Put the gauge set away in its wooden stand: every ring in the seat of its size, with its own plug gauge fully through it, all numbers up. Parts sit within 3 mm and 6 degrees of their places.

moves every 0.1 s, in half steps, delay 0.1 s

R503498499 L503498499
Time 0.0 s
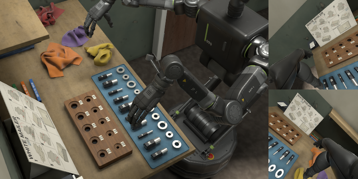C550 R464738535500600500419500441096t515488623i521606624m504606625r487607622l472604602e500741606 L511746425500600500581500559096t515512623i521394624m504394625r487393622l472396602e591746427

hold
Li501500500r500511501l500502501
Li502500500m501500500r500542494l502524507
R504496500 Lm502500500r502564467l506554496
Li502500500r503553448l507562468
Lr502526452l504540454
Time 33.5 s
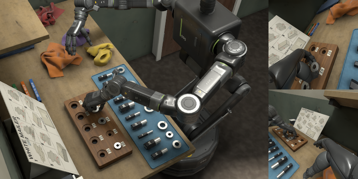C550 R440769537525589462437485424096t515488623i521606624m504606625r487607622l472604602e487763629 L459799469498600500600502491030t515476624i524432625m506432625r490457556l478458551e555748431

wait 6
L503500499500498500500t500480495i499509498m500510497
L503502499500496500500t500495499i500502499m500502499
L503502499500494500500t500501500i500499500m500499500
L503502499500494500500t500502500i500499500m500499500
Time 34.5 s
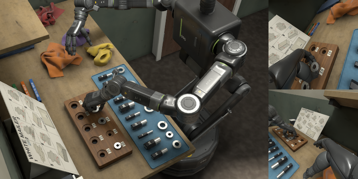C550 R440769537525589462437485424096t515488623i521606624m504606625r487607622l472604602e487763629 L459799469498600500600502493031t515477624i524431625m506430626r490457556l478458551e555748431

L503502499500494500500t500502500i500499500m500499500
L504498500t500503500i500498500m500498500
L509486500t500507500i500493500m500493499r500501502l500501501
L516470494499498502500t501510500i499490500m500489499r500504504l501503503
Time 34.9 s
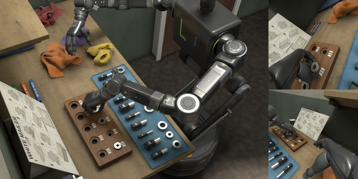C550 R440769537525589462437485424096t515488623i521606624m504606625r487607622l472604602e487763629 L459799469499600500600501496036t515479624i524428625m506428626r490457556l478458551e555748431

L543460485t500507500i500493500m500492499r500501505l500501504
L572462475500500500500t500503500i500497500m500497500r500501503l501501503
L602474465500502500500t500499500r500500506l501500506
L618484459e600488440
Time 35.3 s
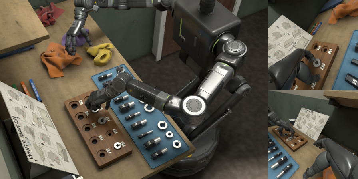C550 R440769537525589462437485424096t515488623i521606624m504606625r487607622l472604602e487763629 L469793465498600500600502497052t515487624i524420625m506420625r490459560l478460555e565745423

L628496456500502500500r500501505
L628498456501504498500r500500502
L628500456
L628500456501504498500
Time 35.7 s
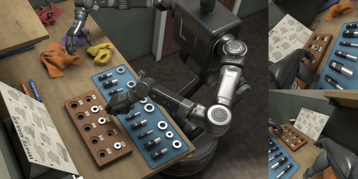C550 R440769537525589462437485424096t515488623i521606624m504606625r487607622l472604602e487763629 L493792457497600500600503495050t515486624i524420625m506420625r490460566l479460559e589744413

L631500455
L630500457
L628500456501502498500
L626502457501504498500
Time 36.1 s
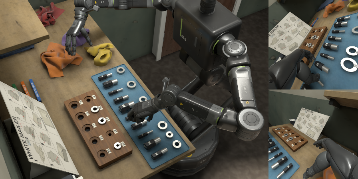C550 R440769537525589462437485424096t515488623i521606624m504606625r487607622l472604602e487763629 L518792448497600500600503494050t515486624i524420625m506420625r490460566l479460559e618740411

L615512460l500501500
L601522467
L574526476
L548524483
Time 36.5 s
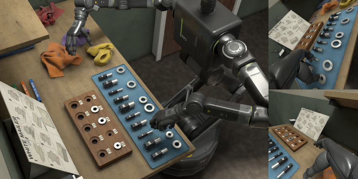C550 R440768537525589462437485424096t515488623i521606624m504606625r487607622l472604602e487763629 L540795441498600500600502492050t515486624i524420625m506420625r490460566l479461559e641735417

L521514493
L508506497
hold
hold
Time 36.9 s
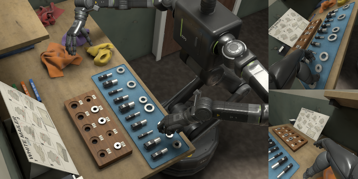C550 R440768537525589462437485424096t515488623i521606624m504606625r487607622l472604602e487763629 L545798439498600500600502492050t515486624i524420625m506420625r490460566l479461559e644734418

hold
hold
hold
L497498501
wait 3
L501516503500502500500t500497500i500503500m501503500
